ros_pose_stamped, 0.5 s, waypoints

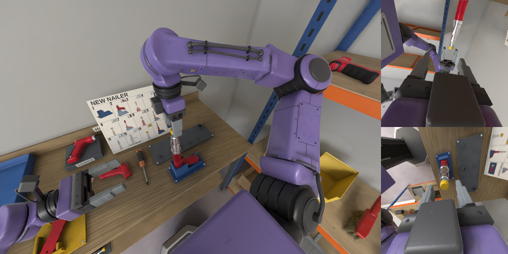R 385 -162 326, 0 0 -100, 100 -9 0, 54. L 357 39 272, -6 -100 0, 100 -6 0, 70. Base. Head -34 46. Camera 117 -45 622, 57 -39 -72, -57 -82 0
right_pose: {position: {x: 0.3852, y: -0.1616, z: 0.3262}, orientation: {x: -0.737, y: -0.676, z: 0.000, w: 0.002}}
right_gripper: {position: 0.0544}
left_pose: {position: {x: 0.3566, y: 0.0391, z: 0.2720}, orientation: {x: 0.514, y: 0.486, z: -0.516, w: 0.484}}
left_gripper: {position: 0.0705}
base: {forward: 0.0000, left: 0.0000, turn_left: 0.000}
head: {pan: -0.601, tilt: 0.803}

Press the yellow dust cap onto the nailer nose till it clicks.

right_pose: {position: {x: 0.3874, y: -0.2687, z: 0.3716}, orientation: {x: -0.738, y: -0.675, z: -0.001, w: 0.001}}
right_gripper: {position: 0.0684}
left_pose: {position: {x: 0.3565, y: 0.0390, z: 0.2718}, orientation: {x: 0.514, y: 0.485, z: -0.516, w: 0.483}}
head: {pan: -0.599, tilt: 0.802}
